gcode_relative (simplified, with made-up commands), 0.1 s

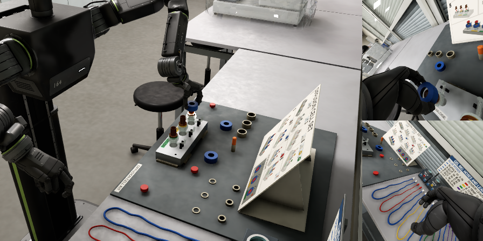R 362 -370 1026, 0 0 -100, 97 26 0, 42, tips 13 12 105, 20 66 105, 5 67 105, -8 33 55, -18 33 50. L 430 284 931, -1 1 -100, -42 -91 0, 40, tips 14 -12 104, 21 -64 105, 5 -64 105, -9 -36 47, -18 -35 43. Base. Camera 858 -802 1602, -33 77 -54, 91 41 3

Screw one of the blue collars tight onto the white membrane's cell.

T1 G91 G1 X0.0 Y0.0 Z0.0 A0.0 B0.0 C0.0 S42.2
T2 G91 G1 X0.1 Y0.1 Z-2.6 A0.0 B0.0 C0.0 S25.1
